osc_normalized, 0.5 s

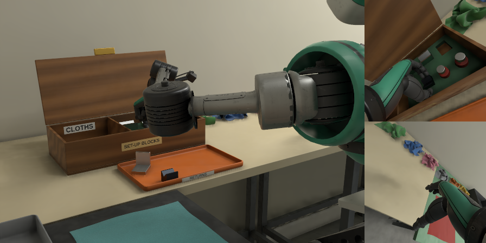R 435 -347 135, 0 0 -100, 100 0 0, 96, tips 15 -12 123, 21 106 124, 4 106 125, -13 107 122, -28 104 102. L 650 288 68, 1 0 -100, -100 -1 -1, 38, tips 15 -20 124, 24 -72 125, 6 -72 125, -10 -40 62, -22 -40 57. Base. Camera -450 814 434, 84 -48 -27, -50 -87 -1

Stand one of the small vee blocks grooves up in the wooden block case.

[0.000, 0.000, 0.000, 0.000, 0.000, 0.000, -1.00, 0.000, 0.000, 0.000, 0.000, 0.000, 0.000, 0.000, 0.000, 0.000, 0.000, 0.000, 0.000, 0.000, 0.000, 0.000, 0.000, 0.000, 0.000, 0.000, 0.000, 0.000, 0.27, -0.004, -0.018, 0.001, 0.000, -0.001, -0.001, 0.001, 0.003, 0.002, 0.001, -0.001, 0.010, -0.003, 0.001, 0.004, 0.000, 0.000, 0.000]
